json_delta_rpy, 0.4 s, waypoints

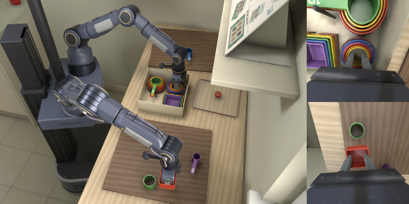R 458 -599 103, 0 0 -100, 23 97 0, 38. L 583 -39 37, 0 0 -100, 32 95 0, 23. Base. Camera 350 -1082 1143, 6 65 -76, 100 -10 0

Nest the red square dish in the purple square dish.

{"right": {"position": {"x": 13.5, "y": 68.2, "z": 39.5}, "rotation": {"roll": 0.0, "pitch": -0.1, "yaw": -0.9}, "grip": 0.38}, "left": {"position": {"x": 1.1, "y": 1.9, "z": 48.0}, "rotation": {"roll": 0.0, "pitch": -0.2, "yaw": 0.2}, "grip": 0.07}}
